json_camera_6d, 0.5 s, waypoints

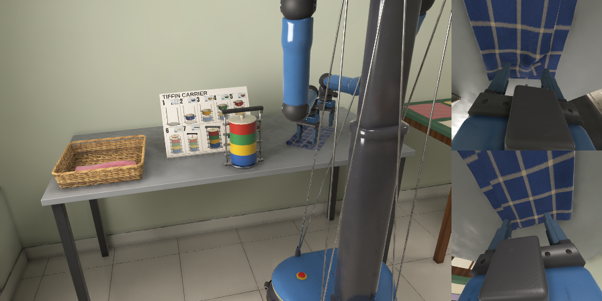R 517 -149 1906, 4 91 42, -78 -23 58, 70. L 387 -56 1719, 4 91 42, 79 23 -57, 66. Base. Camera 715, -4 -91 -42
{"right": {"position": [0.517, -0.149, 1.906], "rotation": [-0.627, 0.346, -0.698, -0.778, -0.234, 0.583], "gripper": 0.070}, "left": {"position": [0.387, -0.056, 1.719], "rotation": [0.616, -0.351, 0.705, 0.787, 0.233, -0.572], "gripper": 0.066}, "base": [0.000, 0.000, 0.000]}

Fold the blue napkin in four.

{"right": {"position": [0.517, -0.160, 1.873], "rotation": [-0.948, 0.165, -0.273, -0.317, -0.383, 0.868], "gripper": 0.045}, "left": {"position": [0.394, -0.073, 1.717], "rotation": [0.944, -0.172, 0.281, 0.327, 0.386, -0.862], "gripper": 0.036}, "base": [0.000, 0.000, 0.000]}
